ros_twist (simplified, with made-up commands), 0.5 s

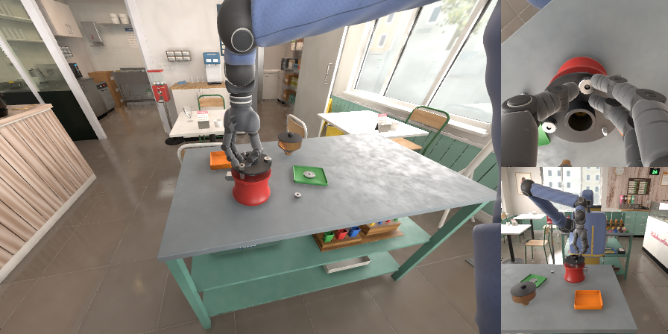R 618 -46 1037, 0 0 -100, 55 83 0, 14, tips 0 -19 177, 15 18 178, -15 17 178. Camera 143 -15 1336, 82 -10 -57, -12 -99 0

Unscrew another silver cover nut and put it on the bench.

twist: {linear: {x: -0.001, y: 0.003, z: -0.020}, angular: {x: 0.00, y: 0.00, z: -1.10}}
gripper: {position: 0.006}
thumb: {thumb_x: 0.000, thumb_y: 0.010, thumb_z: 0.000}
index: {index_x: 0.000, index_y: -0.007, index_z: 0.000}
middle: {middle_x: 0.000, middle_y: -0.007, middle_z: 0.000}
